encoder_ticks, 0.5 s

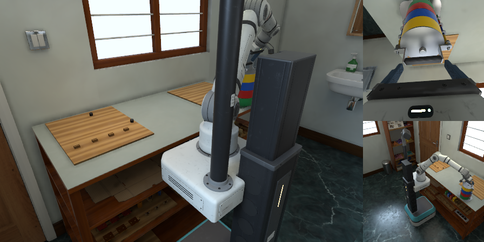R joints 72 36 72 36 64 -85, 382 -600 276, 57 -2 -82, 1 100 -1, 110. Torso joints 484. Base. Camera -424 579 541, 69 -57 -43, -64 -77 -1
2865,2454,2868,2461,2780,1080,110,484,0,0,2048

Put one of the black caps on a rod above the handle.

2795,2345,3000,2412,2753,1119,64,484,0,0,2048
